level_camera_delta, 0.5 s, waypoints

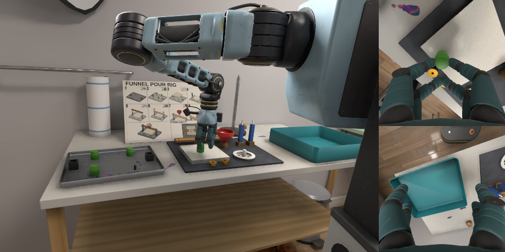R 573 49 847, 0 100 0, -100 0 -3, 112, tips 19 -66 131, 19 66 131, -19 66 131, -19 -66 131. L 75 264 732, 1 100 1, 32 -1 95, 18, tips 19 17 130, 19 -17 130, -19 -4 126, -19 6 127. Base. Camera 338, 1 26 97, 100 -6 0

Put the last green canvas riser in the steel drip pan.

R500500500 L385503456499454501485t499479491i500534480m500521487r500478486 B500500500
